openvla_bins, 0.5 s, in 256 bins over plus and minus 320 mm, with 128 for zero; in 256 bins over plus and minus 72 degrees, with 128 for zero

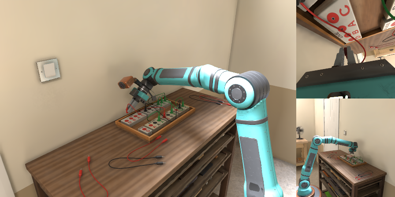R -105 62 1209, -57 82 -3, 53 34 -78, 11. Base. Camera 632, -1 -91 -41

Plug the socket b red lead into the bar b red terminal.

136 132 128 128 128 128 1 128 128 128
